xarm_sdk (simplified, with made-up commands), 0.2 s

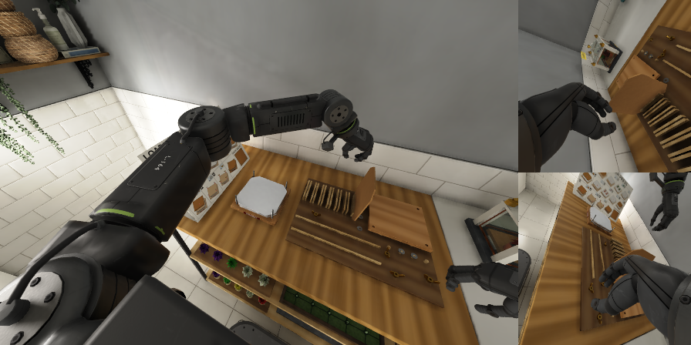R 383 -300 985, 0 0 -100, 54 84 0, 30, tips 13 18 105, 19 61 105, 5 60 106, -9 34 55, -18 33 50. L 635 -38 1070, 40 2 -91, -14 99 -4, 16, tips 13 -25 104, 20 -53 106, 5 -54 105, -9 -34 56, -18 -33 50. Base. Head 26 43. Camera 128 35 1400, 66 32 -68, 44 -90 0
right.set_servo_cartesian([382.6, -300.5, 985.1, 179.9, 0.2, 147.5])
right.set_gripper_position(317)
right.move_thumb(12.8, 17.9, 104.5)
right.move_index(19.5, 60.8, 105.1)
right.move_middle(4.9, 60.3, 105.7)
right.move_ring(-8.7, 33.9, 55.2)
right.move_little(-17.7, 33.1, 49.7)
left.set_servo_cartesian([634.9, -38.4, 1070.4, -177.7, 23.7, -171.2])
left.set_gripper_position(171)
left.move_thumb(12.8, -25.0, 104.2)
left.move_index(19.9, -53.5, 105.6)
left.move_middle(5.3, -54.1, 105.4)
left.move_ring(-8.6, -33.9, 55.8)
left.move_little(-18.0, -33.0, 49.6)
base.move(0.0, 0.0, 0.0)
head.move(25.9, 43.0)

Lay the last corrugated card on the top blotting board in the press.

right.set_servo_cartesian([382.5, -300.5, 985.3, 179.9, 0.2, 147.5])
right.move_thumb(12.9, 18.0, 104.5)
right.move_index(19.5, 61.3, 105.6)
right.move_ring(-8.8, 33.8, 55.1)
right.move_little(-17.3, 33.1, 49.9)
left.set_servo_cartesian([651.3, -103.2, 1033.0, -179.1, 28.5, -176.9])
left.set_gripper_position(167)
left.move_thumb(12.6, -25.7, 104.5)
left.move_index(19.9, -53.4, 105.6)
left.move_middle(5.2, -54.1, 105.5)
left.move_ring(-8.6, -34.0, 56.0)
left.move_little(-17.8, -33.0, 49.5)
